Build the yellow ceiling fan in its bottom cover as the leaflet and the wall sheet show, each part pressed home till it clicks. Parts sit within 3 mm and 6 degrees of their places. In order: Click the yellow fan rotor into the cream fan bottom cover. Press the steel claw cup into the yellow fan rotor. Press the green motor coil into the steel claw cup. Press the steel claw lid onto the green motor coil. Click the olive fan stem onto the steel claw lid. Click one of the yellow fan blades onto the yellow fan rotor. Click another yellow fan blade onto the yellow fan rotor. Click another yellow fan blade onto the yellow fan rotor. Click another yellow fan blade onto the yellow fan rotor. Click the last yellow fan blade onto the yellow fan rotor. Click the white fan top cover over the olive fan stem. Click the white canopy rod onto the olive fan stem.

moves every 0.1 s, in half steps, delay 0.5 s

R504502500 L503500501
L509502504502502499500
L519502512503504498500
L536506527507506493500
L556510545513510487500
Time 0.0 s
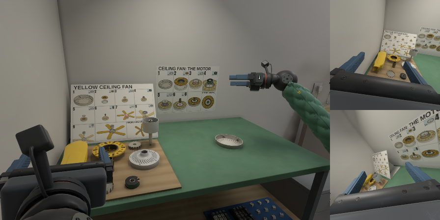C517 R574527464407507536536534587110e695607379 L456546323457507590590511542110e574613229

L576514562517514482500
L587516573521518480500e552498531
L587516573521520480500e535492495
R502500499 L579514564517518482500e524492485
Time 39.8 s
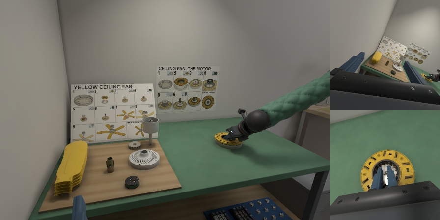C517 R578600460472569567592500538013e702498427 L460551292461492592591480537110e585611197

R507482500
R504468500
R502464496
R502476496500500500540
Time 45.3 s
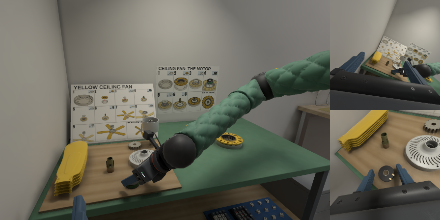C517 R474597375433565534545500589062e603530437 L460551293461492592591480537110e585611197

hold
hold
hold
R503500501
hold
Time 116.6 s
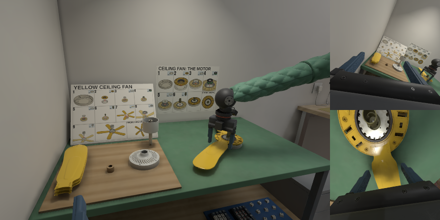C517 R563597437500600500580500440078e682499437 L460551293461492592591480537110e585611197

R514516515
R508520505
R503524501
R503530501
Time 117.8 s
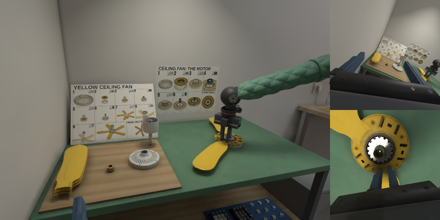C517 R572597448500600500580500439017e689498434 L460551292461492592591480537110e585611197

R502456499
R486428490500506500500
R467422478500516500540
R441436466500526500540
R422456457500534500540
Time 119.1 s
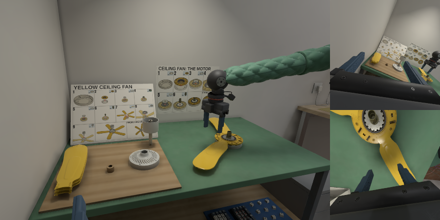C517 R550578436500600500557500418079e674496441 L460551293461492592591480537110e585611197

R411502451500540500500
R413500450500538500500
R416500451499538503500
R414500452499538503500e386514495
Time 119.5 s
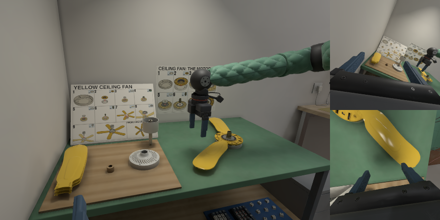C517 R532578426500600500531500405088e655500445 L460551293461492592591480537110e585611197

R411500451501540502500
R410500452500540500500
R410502450500540500500
R414502452500538500500
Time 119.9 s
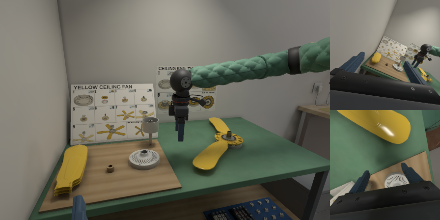C517 R512578416501600500503500400088e634504447 L460551293461492592591480537110e585611197

R413500450501538502500e386514472
R410500450501540502500e383510466
R410498450501540502500e384512461
R410500450499540503500e386516455
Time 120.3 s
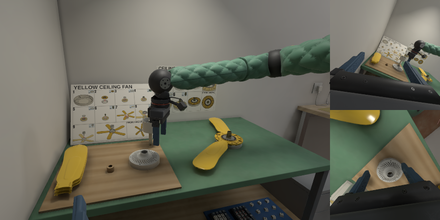C517 R493578405500600500474500403088e613507445 L460551293461492592591480537110e585611197

R412500453499538503500e391516452
R411502451500538500500e390512448
R414502452500538500500
R413502450501538502500
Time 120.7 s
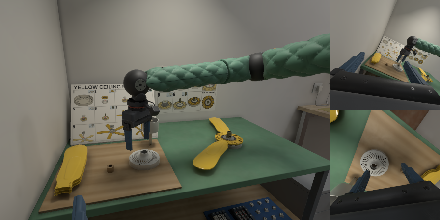C517 R474578395500600500448500414088e593510440 L460551293461492592591480537110e585611197

R413506450501540502500
R415510454501538502500e400512430
R422516457501536502500e407512428
R435520463501528502500e421514433
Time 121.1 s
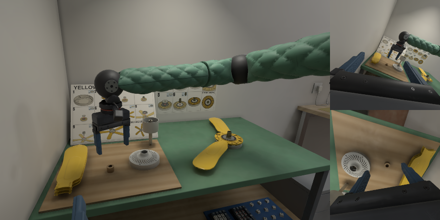C517 R455578385500600500426500433088e573513432 L460551293461492592591480537110e585611197

R458524474499518503500e441518447
R481520488499510503500
R496512500
R502504499
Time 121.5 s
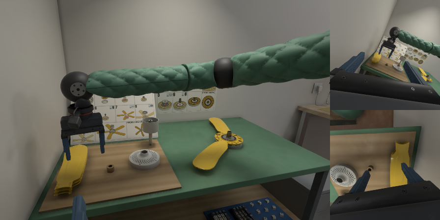C517 R436579374501600500410500456088e555516421 L460551293461492592591480537110e586611197

hold
hold
hold
hold
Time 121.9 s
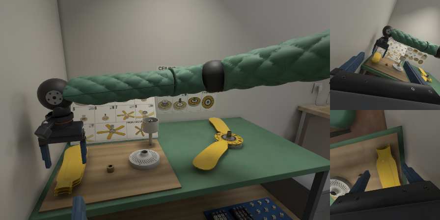C517 R426584369500600500404500471088e546518413 L460551293461492592591480537110e586611197

R503498501
hold
hold
hold
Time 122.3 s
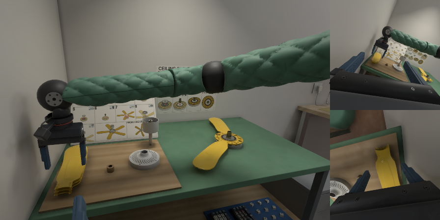C517 R425584369500600500404500471088e546518413 L460551293461492592591480537110e586611197

R501510506
R498524513
R497540518
R497550518
R499546510
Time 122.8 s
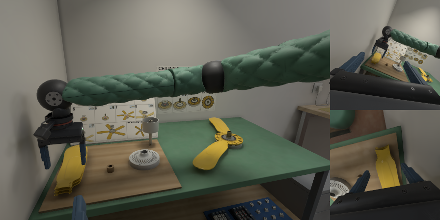C517 R425584369500600500404500471088e546518413 L460551293461492592591480537110e586611197

R502534503
hold
R503504501
R503500501
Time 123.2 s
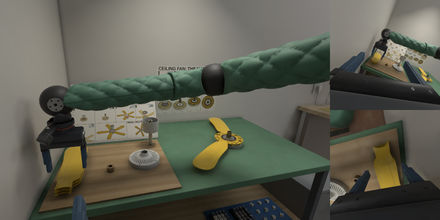C517 R425588371500600500404500471088e546521412 L460551293461492592591480537110e586611197

R503500501500502500468
hold
R503500501500500500500
hold
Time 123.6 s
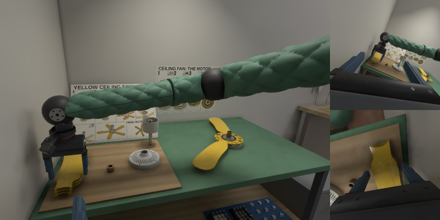C517 R424596372500600500404500471088e546524410 L460551293461492592591480537110e586611197

hold
hold
R503492501e479492485
R503478501e478484488
R503466501
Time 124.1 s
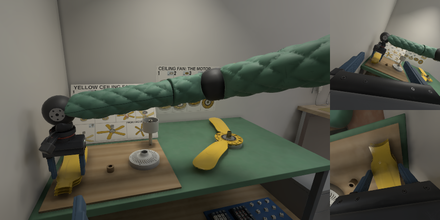C517 R424596372500600500404500471072e546524410 L460551293461492592591480537110e586611197

R504462500
R503470501
hold
R502498499
hold
